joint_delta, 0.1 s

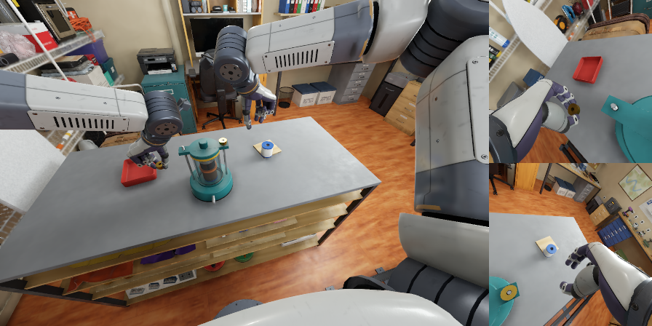R joints 129 26 -118 99 90 -94 115, 562 -170 295, -1 0 -100, 60 -80 0, 36, tips 15 21 124, 24 71 125, 6 72 125, -10 40 66, -21 39 60. L joints 122 21 -122 104 88 -90 133, 542 143 203, 0 0 -100, -53 -85 0, 17, tips 16 -30 124, 23 -64 125, 6 -61 125, -10 -43 56, -22 -42 51. Torso joints 675. Base. Camera 129 -21 568, 68 -18 -71, -26 -97 0

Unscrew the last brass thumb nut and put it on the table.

R473435511457512501537496t500505499i499496500m500496499r500501499l500500499 L483545460564469512570485t501474490i498513495m500512495r500500500l501501501 B500500500
